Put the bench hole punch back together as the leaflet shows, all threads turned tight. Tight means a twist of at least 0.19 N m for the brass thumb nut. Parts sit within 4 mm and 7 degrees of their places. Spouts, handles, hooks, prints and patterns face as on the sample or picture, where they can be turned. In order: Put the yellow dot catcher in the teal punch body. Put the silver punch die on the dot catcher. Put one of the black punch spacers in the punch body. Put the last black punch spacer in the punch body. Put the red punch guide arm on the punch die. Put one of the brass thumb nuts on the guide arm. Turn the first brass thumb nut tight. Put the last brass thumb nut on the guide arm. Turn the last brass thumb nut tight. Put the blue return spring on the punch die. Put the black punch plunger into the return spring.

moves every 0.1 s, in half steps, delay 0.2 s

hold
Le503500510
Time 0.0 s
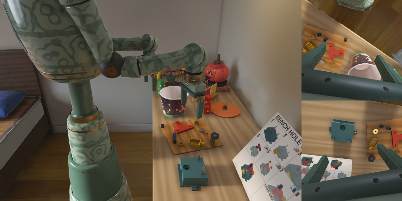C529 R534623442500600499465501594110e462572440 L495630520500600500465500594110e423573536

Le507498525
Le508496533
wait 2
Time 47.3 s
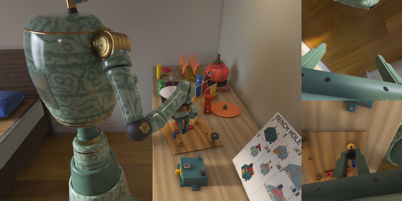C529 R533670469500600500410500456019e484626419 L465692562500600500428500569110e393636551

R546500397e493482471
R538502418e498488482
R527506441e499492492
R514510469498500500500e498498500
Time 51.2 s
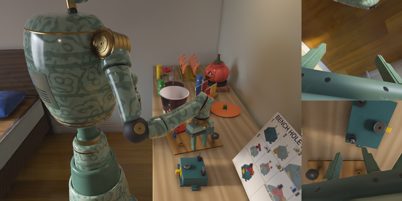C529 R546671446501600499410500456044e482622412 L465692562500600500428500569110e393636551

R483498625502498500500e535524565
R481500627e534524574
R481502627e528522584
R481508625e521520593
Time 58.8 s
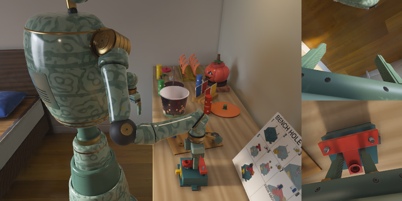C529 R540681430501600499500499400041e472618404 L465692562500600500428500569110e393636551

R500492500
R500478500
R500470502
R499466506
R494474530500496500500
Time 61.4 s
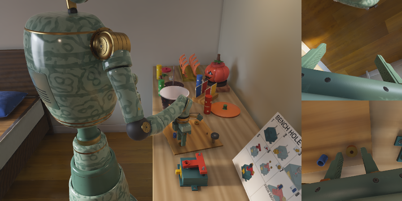C529 R531691477500600500528500404040e483629424 L465692562500600500428500569110e393636551

hold
hold
R498498500500500500481
hold
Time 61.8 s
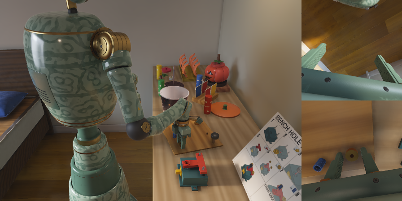C529 R531694477501600500528500404040e483629425 L465692562500600500428500569110e393636551

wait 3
R500500500500500500495
hold
hold
R500490500
R500476498
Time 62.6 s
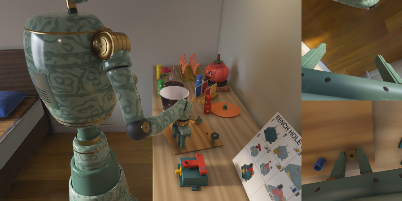C529 R531694477500600500528500404025e483629425 L465692562500600500428500569110e393636551

R504450486500498500500e504490484
R510428469e508480469
R517418438500494500500e513464443
R525418410498492502500e511450427
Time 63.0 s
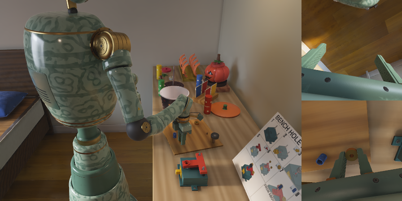C529 R532687476501600500529500404025e483628423 L465692562500600500428500569110e393636551

R529432391498490502500e501444424
R530454383500488502500e486450434
R530476379500488500500e476462449
R532492379498490500500e472474464
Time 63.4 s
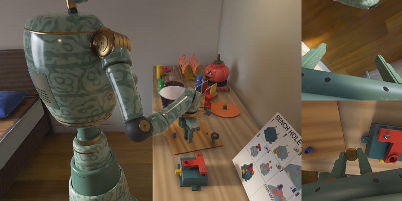C529 R537671456500600500534500406025e484619409 L465692562500600500428500569110e393636551

R530500385498490500500e477482475
R527500390498490500500e482486482
R523502410498492500500
R515506437498494498500
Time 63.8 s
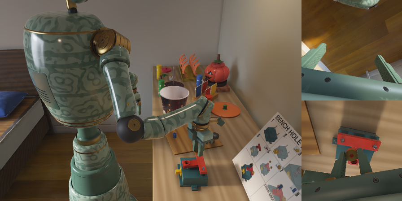C529 R543670431500600500542500409025e479612400 L465692562500600500428500569110e393636551

R508512467
R503514488500498500500
hold
hold
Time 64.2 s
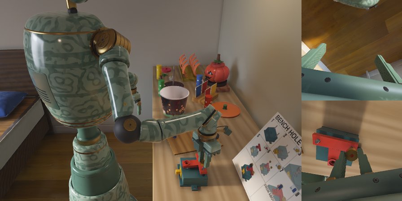C529 R546671420500600499545499411025e477611399 L465692562500600500428500569110e393636551

hold
R498500500
R498502500
R500508500
R500512500
R500514500
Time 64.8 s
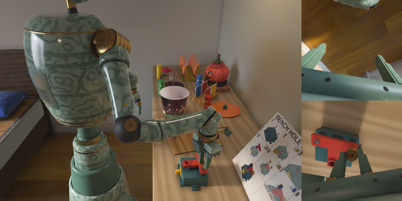C529 R546672420500600500546500411025e477612399 L465692562500600500428500569110e393636551

R500514502
R500510500
R498506500
hold
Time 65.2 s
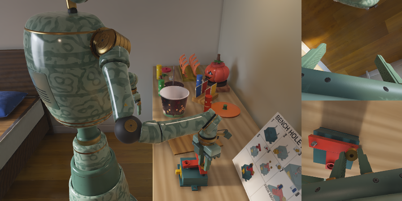C529 R547675420500600500546500411025e477613400 L465692562500600500428500569110e393636551

R500502500
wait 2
R500502500500538500500e495510507
R500502500500578500500
R500502500500600500500e494516513
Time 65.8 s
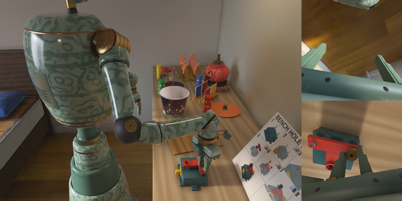C529 R546676420500600499543500410025e477613401 L465692562500600500428500569110e393636551

R500502500498608500500
R500500498498612500500e494518517
R500500498500614500500
R500500498498614500500e496518520
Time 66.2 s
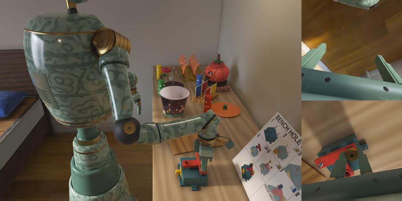C529 R546676420500600500472500404025e476616403 L465692562500600500428500569110e393636551

R500500498498614500500
R500500498500612500500e497520522
R500500498500612500500
R500500498500612500500e499520526
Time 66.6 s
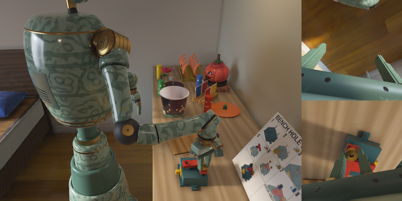C529 R547676420500600500409500458025e475620407 L465692562500600500428500569110e393636551

R500500498500612500500
R500500498500612500500e501520528
R500500498500612500500
R500500498500612500500e500522534
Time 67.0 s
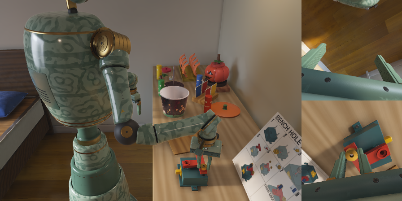C529 R547676420501600500408501538025e474624412 L465692562500600500428500569110e393636551

R498500498500612500500
R498500498500612500500e503522543
R498500498500612500500
R498500498500612500500
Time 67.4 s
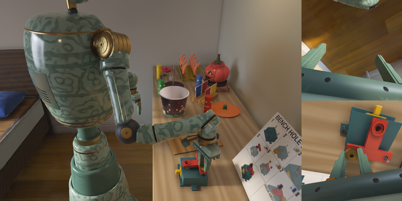C529 R547676420501600499466501594025e474628419 L465692562500600500428500569110e393636551

R500500498500612500500
R500500498500612500500e513520560
R500500500500612500500
R500500500500612500500
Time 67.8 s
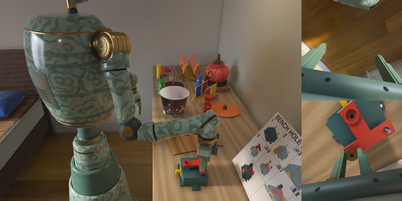C529 R547676419501600499538501593025e475633429 L465692562500600500428500569110e393636551

R500500500500612498500
R500500500500612498500
R500500500500610500500
R500500502500602500500e526498555
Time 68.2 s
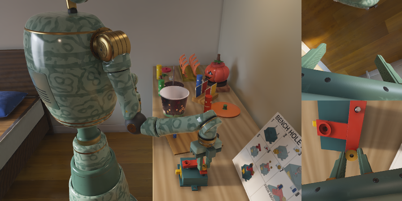C529 R547676419501600499594500535025e480636443 L465692562500600500428500569110e393636551

R500500502500590498500
R500500502500554498500
R500500502500520500500
hold
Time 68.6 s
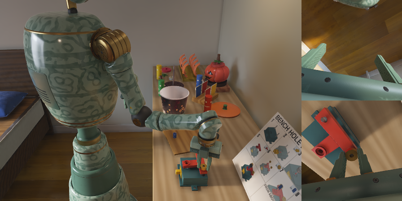C529 R547676419500600499590499456025e485636456 L465692562500600500428500569110e393636551

hold
R500500502500498500510
R500500502500498500509
hold
hold
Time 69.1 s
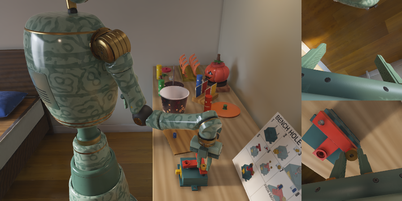C529 R547676419500600499588499452034e486635457 L465692562500600500428500569110e393636551

R502498498500494498500
R502498498500470498500
R500498500500440500500e482504464
R498500500500412500500
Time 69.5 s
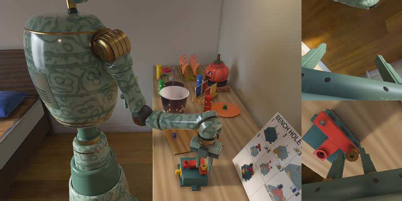C529 R547676419501600499589499454034e486636457 L465692562500600500428500569110e393636551

R498500498500398500500
R500500498500390500500e474496432
R500498500502388500500
R498498500502390500500
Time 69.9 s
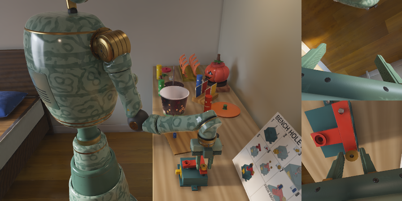C529 R547676419501600498599499511034e481636447 L465692562500600500428500569110e393636551

R500498498500390500500
R500500498500390500500
R500500500502388500500
R500498500502388500500
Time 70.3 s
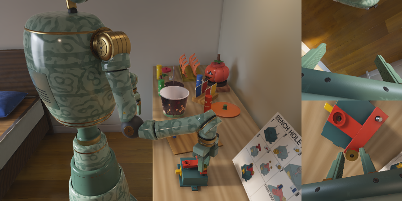C529 R547676419501600499567501574034e476634433 L465692562500600500428500569110e393636551

R500498500500388500500
R500500500500390500500
R500500500500390500500e498482466
R498498500500388500500
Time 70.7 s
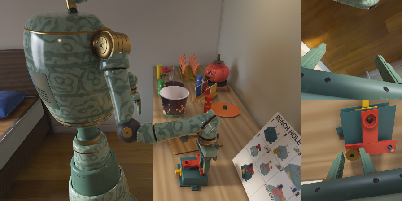C529 R547676419501600499479501598034e475629421 L465692562500600500428500569110e393636551

R498498500502388500500
R500498498502388500500e503480472
R500500500500386500500
R500500502500388500500
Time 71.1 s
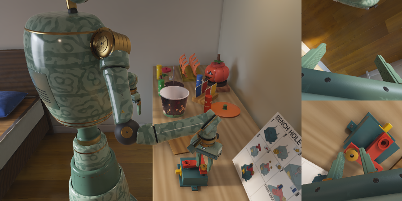C529 R547676420500600499414501551034e474624413 L465692562500600500428500569110e393636551

R500498500500388500500e503482478
R500498498500390500500
R500498500500388500500e502484482
R498500500500388500500
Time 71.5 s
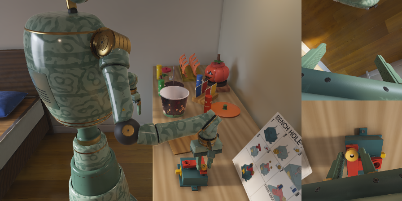C529 R547676420500600499404500470034e475620408 L465692562500600500428500569110e393636551

R500500502502390500500e504486486
R500500502502402500500
R500498500500424500487
R500498500500456500500
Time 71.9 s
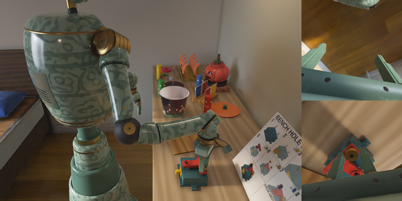C529 R547676420500600499457499410034e476617404 L465692562500600500428500569110e393636551

R500498500500484500500
hold
R500498500500500500494
hold
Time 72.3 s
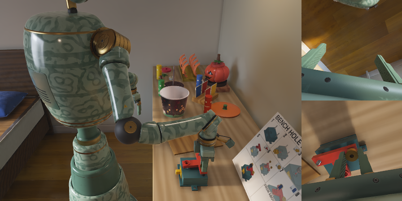C529 R547676420500600499493499400026e477615402 L465692562500600500428500569110e393636551

hold
R500498500500538500500e495510507
R500498500500578498500
R500498500500600498500
R500498500500606500500e496516518
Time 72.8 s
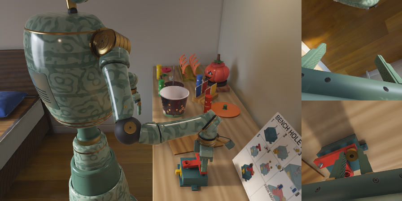C529 R547676420500600499474499403026e477616403 L465692562500600500428500569110e393636551

R500498500500610500500
R500498500500614500500e493520521
R500498500500612500500
R500498500498612500500e495520524
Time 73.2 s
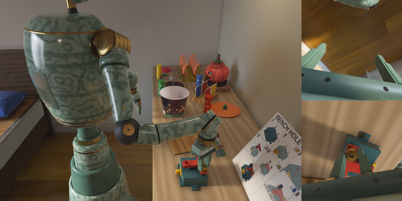C529 R547676420500600500413500450026e475619406 L465692562500600500428500569110e393636551

R500498500498612500500
R500498500498614500500e497520528
R500498498500612500500
R500498498500612500500e500520532
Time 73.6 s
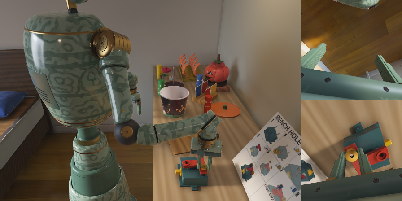C529 R547676420500600500405500532026e475623411 L465692562500600500428500569110e393636551

R500498498498610500500
R500498498500612500500
R500498498500612500500e505522541
R500498498500612500500
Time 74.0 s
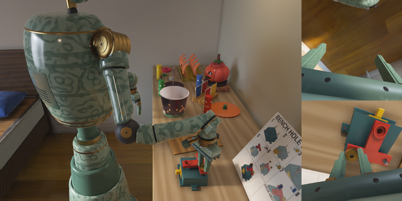C529 R547676420501600499459501591026e474627417 L465692562500600500428500569110e393636551

R502498498500612500500
R502498498500612500500e512520556
R500498498500612500500
R500498498500610500500
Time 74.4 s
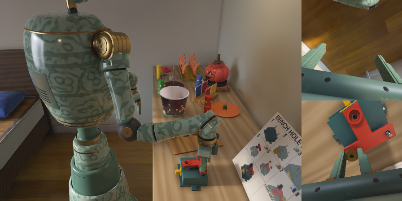C529 R547676420501600499541500591026e475632426 L465692562500600500428500569110e393636551

R500500498500612500500
R500500498500612500500
R500500498500612500500
R500500498500612500500
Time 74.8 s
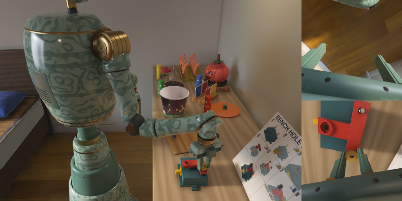C529 R547676419501600499591500541026e478635440 L465692562500600500428500569110e393636551

R500500500500604500500e528498556
R500500500500588500500
R500500500500554500500
hold
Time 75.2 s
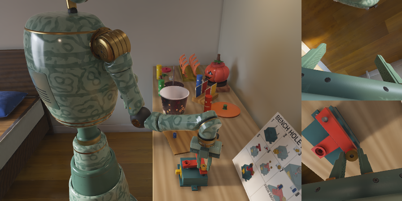C529 R547676419501600499589499455026e484636454 L465692562500600500428500569110e393636551

hold
R500500500500500500510
R500500500500500500508
hold
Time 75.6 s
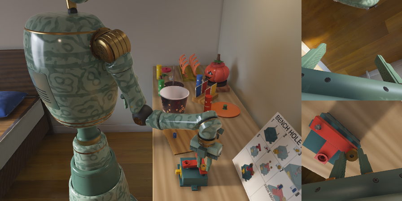C529 R547676419501600499581499442026e486635458 L465692562500600500428500569110e393636551

hold
R500498500500494500500
R500498500500472500500
R500498498500444500500e484504468
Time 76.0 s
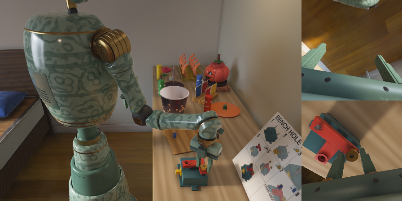C529 R547676419501600499581499442034e486635458 L465692562500600500428500569110e393636551

R498500498500418500500
R498500498500398500500e471502438
R500498500502390500500
R500498500502388500500
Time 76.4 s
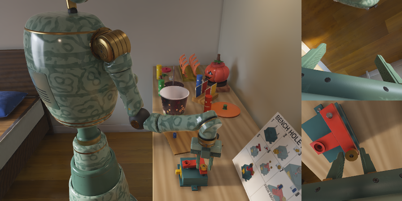C529 R547676419501600498599499486034e483636452 L465692562500600500428500569110e393636551

R500500500502388500500
R500500500500388500500e478486427
R498500500500388500500
R498498498502388500500
